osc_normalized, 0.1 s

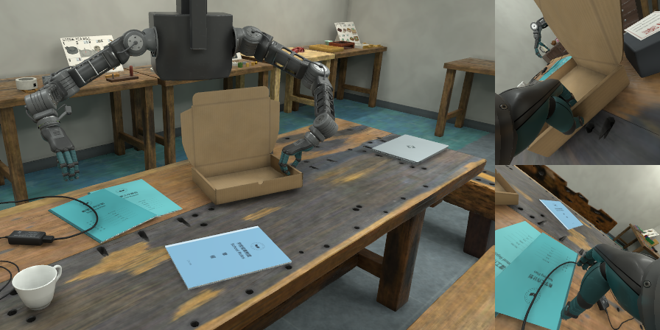R 530 -535 151, -1 -1 -100, 92 39 -1, 90, tips 15 -6 124, 21 100 125, 4 99 125, -12 100 122. L 498 248 43, 0 -15 -99, 13 98 -15, 3, tips 16 -40 122, 20 -59 125, 3 -56 124, -12 -54 121. Base. Camera 1940 -470 711, -87 33 -38, 35 94 3

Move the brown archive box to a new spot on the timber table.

[0.000, 0.000, 0.000, 0.000, 0.000, 0.000, -0.88, 0.000, 0.000, 0.000, 0.000, 0.000, 0.000, 0.000, 0.000, 0.000, 0.000, 0.000, 0.000, 0.025, 0.007, -0.026, 0.056, -0.003, -0.046, 1.00, 0.000, 0.000, 0.000, 0.000, 0.000, 0.000, 0.000, 0.000, 0.000, 0.000, 0.000, 0.000, 0.000, 0.000, 0.000]
